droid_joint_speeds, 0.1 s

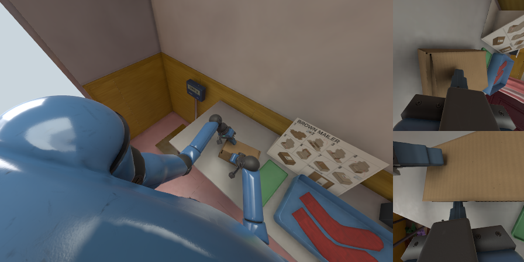R joints -26 0 104 7 -78 22, 479 8 90, 35 31 -88, 11 -95 -29, 0. L joints -3 20 75 40 -85 -1, 589 44 105, 13 -65 -75, -12 -76 63, 0. Torso joints 722. Base. Camera 91 37 857, 49 29 -82, 51 -86 0

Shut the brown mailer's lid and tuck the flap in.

[0.07, -0.13, 0.28, 0.00, -0.18, -0.07, 1.00, 0.00, -0.01, -0.09, 0.01, 0.07, -0.06, 1.00, 0.000, 0.000, 0.000, 0.00]
